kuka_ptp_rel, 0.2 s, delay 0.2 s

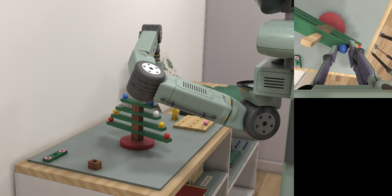R joints -36 107 69 104 67 105 5, 644 -148 207, 0 0 -100, -98 -18 0, 29. Torso joints 609. Base. Camera 26 1264 585, 40 -89 -24, -91 -41 2

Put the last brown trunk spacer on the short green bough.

PTP_REL {A1 -4.26, A2 1.03, A3 -0.75, A4 0.06, A5 -1.38, A6 0.04, A7 7.42}
